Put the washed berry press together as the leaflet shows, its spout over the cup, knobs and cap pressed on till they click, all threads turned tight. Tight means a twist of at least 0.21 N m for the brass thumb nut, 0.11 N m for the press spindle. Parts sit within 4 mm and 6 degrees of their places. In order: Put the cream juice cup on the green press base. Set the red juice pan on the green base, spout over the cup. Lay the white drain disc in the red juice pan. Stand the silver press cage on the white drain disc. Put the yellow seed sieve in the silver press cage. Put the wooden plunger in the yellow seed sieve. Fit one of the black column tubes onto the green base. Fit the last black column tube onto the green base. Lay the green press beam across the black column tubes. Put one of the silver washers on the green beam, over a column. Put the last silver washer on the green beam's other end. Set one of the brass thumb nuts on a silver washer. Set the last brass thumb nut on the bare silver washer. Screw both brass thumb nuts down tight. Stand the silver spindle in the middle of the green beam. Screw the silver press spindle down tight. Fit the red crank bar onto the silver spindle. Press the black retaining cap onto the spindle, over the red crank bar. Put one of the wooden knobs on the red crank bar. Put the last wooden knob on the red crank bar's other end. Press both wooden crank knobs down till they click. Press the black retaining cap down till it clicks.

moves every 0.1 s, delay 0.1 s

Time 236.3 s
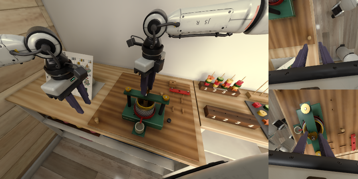C545 R514581330500600500549500587038e585507307 L446587312500600500472500404039e387521264 E486545

R500500500500444500500
R500500500500444500500e501507502
R500500500500443500500
R500500500500447499478
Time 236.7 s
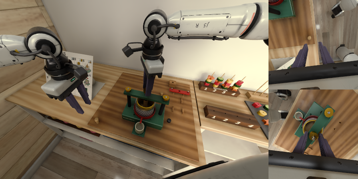C545 R514581330500600500465499593038e586510308 L446587312500600500472500404039e387521264 E486545

R500500500500466499500
R499500500500486500500
hold
R500500500500501500500
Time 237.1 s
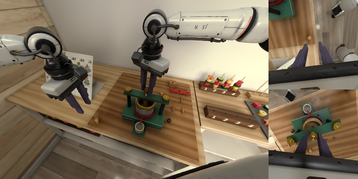C545 R514581330500600500429500570029e586512308 L446587312500600500472500404039e387521264 E486545

R500500500500503500500
R500500500500507500500
R500500500500524500500e500494498
R500500500500542500500
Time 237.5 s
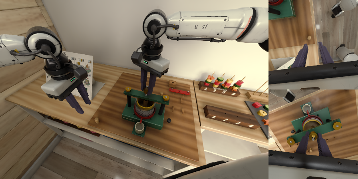C545 R514581330500600500433500574029e586512308 L446587312500600500472500404039e387521264 E486545

R500500500500550501500
R500500500500552501500e500492497
R500500500500553501500
R500501500500553501500
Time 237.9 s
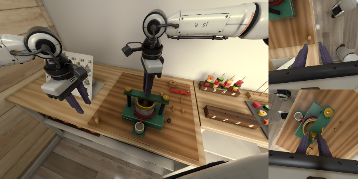C545 R514581330500600500508500600029e585507307 L446587312500600500472500404039e387521264 E486545

R500501500500552500500e499491497
R500501500500552500500
R500501500500552500500
R500501500500552500500
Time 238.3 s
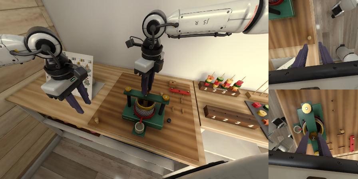C545 R514581330500600500578500563029e584504306 L446587312500600500472500404039e387521264 E486545

R500501499500552501500e497490496
R500501499500553501500
R500501499500553500500
R500501499500552500500
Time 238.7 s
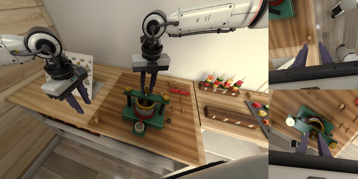C545 R514581330500600500599500487029e583500304 L446587312500600500472500404039e387521264 E486545

R500501499500552501500e496489495
R500501500500549500500
R501501501500532500500
hold
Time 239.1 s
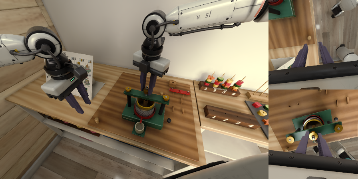C545 R514581330500600500566500425030e582496303 L446587312500600500472500404039e387521264 E486545

R501500500500503500500
hold
R501500500500504500500
R501500500500520500500
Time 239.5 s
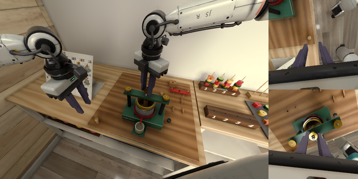C545 R514581330500600500563500422029e582496302 L446587312500600500472500404039e387521264 E486545

R501500500500538500500
R501500499500545500500
R501500499500543500500
R500500499500527500500
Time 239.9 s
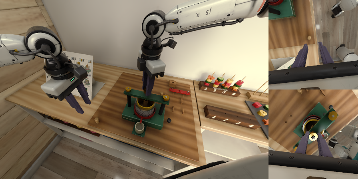C545 R514581330500600500514500401030e580492301 L446587312500600500472500404039e387521264 E486545

R500500499500510500500
R500500499
R500500499500501500500
hold
R500500499500501500510
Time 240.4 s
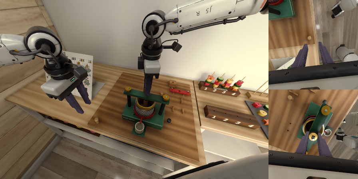C545 R514581330500600500498500400029e579492301 L446587312500600500472500404039e387521264 E486545

hold
hold
hold
hold
hold
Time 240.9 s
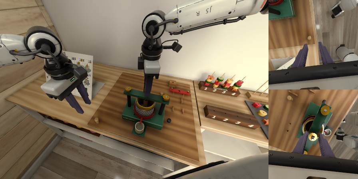C545 R514581330500600500497500400039e579492301 L446587312500600500472500404039e387521264 E486545

R500499501500499500500
R501493501500497500500
R502485501500493500503e503494495
R505472504500485500500
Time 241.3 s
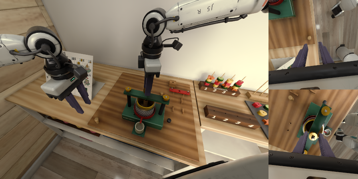C545 R515578330500600500503500400039e580491300 L446587312500600500472500404039e387521264 E486545

R509460507500478500500
R513454508500474500500
R516453510500473500500
R523458516500472499500
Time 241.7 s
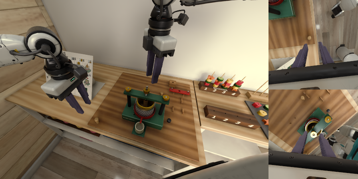C545 R520559334499600500540501408042e585489296 L446587312500600500472500404039e387521264 E486545

R531465521500471499500
R537476525500471499500
R541485528500472499500
R543493530500472499500
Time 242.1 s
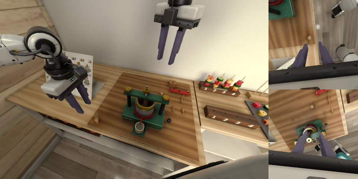C545 R536547345500600500575500434042e591492296 L446587312500600500472500404039e387521264 E486545

R543500530500471500500e511511501
R542509529500471500500
R540517528501471499500
R537527525501471499500
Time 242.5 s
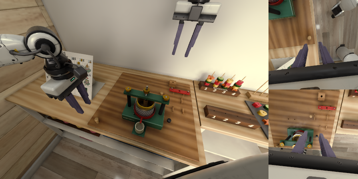C545 R555550358499600500596501473042e596498297 L446586312500600500472500404039e387521264 E486545

R533535523500471499500
R528540520500471499500
R524544517501471500500
R520546515501471500500
